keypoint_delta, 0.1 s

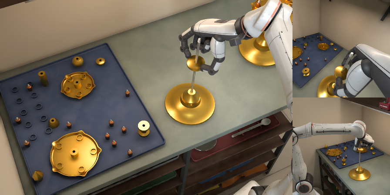R 145 954 788, -27 94 -19, -67 -5 74, 28, tips 23 33 157, 24 100 158, 9 64 89, -14 61 79, -31 60 72. Base. Camera 1182, 0 82 57, 100 1 0

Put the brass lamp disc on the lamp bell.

R500535500490500511510501489t501516495i502487495m500500500r499500500l501500500 B500500500
